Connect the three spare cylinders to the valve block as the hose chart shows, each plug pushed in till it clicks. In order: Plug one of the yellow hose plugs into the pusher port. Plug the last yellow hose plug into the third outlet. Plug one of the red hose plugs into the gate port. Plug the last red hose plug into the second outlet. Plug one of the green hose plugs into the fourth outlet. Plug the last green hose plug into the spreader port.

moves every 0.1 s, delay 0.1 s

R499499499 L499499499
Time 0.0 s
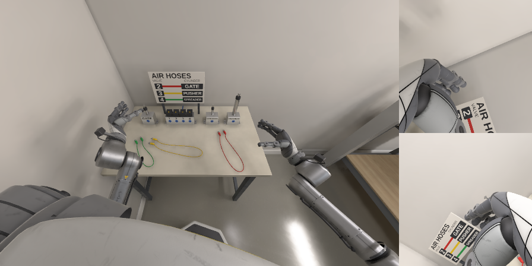C550 R566609347405488530530497595104t509490633i525612635m507613635r489613631e628617224 L423593369548484586584482449104t509510633i525388635m507387635r489387631e414642239 E516550

R500502499 L499502499
R500508499e500509501 L499509499e501509501
R499516499e500518501 L500517499e500518501
R499523499e500523501 L500523499e501523500
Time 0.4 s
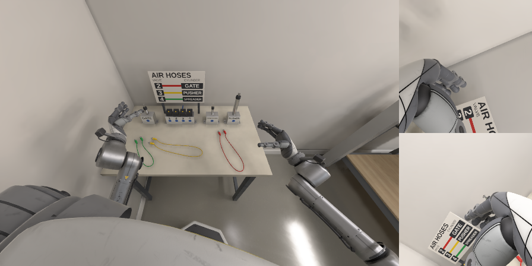C550 R567610347405488530530498595104t509490633i525612635m507613635r489613631e628616224 L423594369548484586584482449104t509510633i525388635m507387635r489387631e415641239 E516550

R500525500e499523501 L499525499e504523498
R500523499e499522501 L499523499e502522499
R499520499e500521501 L500520499e501521501
R499518499e501520501 L500518499e499521502
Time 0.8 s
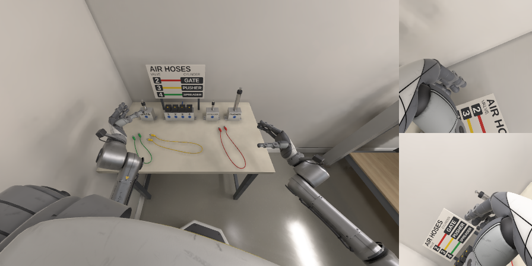C550 R567611347405488530530498595104t509490633i525612635m507613635r489613631e628616224 L423595369548484586584482449104t509510633i525388635m507387635r489387631e415641238 E516550

R499513499e502518501 L499513499e495520504
L499505499e495511504
hold
hold
